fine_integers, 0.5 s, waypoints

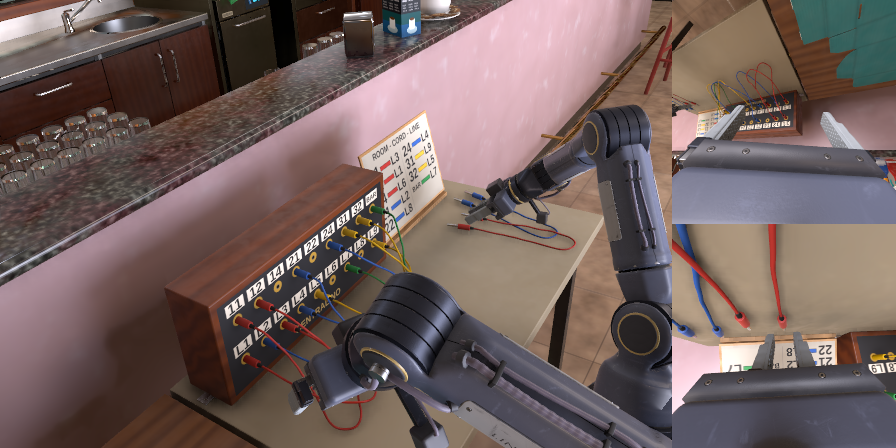R 528 -510 45, 75 14 -64, -18 98 0, 26. L 312 330 327, 53 -28 -80, 47 88 0, 110. Base. Camera 3 719 832, 53 -68 -51, -81 -57 -8
52814,-51028,4483,-2086,22588,1029,2647,31185,33019,32667,6012,24355,-2046,11000,0,0,0

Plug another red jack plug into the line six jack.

53612,-50824,1659,-1915,22684,890,2647,31184,33019,32669,6007,24352,-2061,11000,-7,0,0
